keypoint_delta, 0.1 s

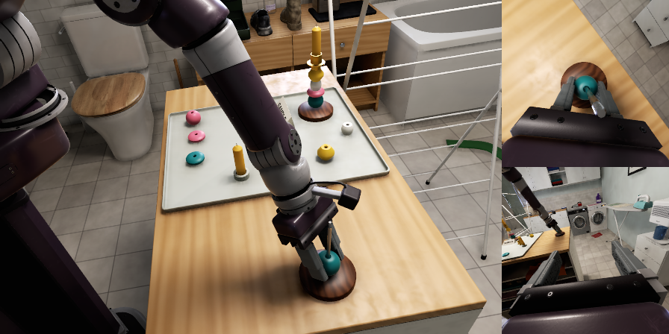R -574 384 81, 100 7 1, 1 -2 -100, 94. L 71 527 356, 32 91 -28, -66 0 -75, 39. Base. Camera 565, -7 65 76, 99 10 0

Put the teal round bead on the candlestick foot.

R500500500 L500500500487501486512501515 B500500500
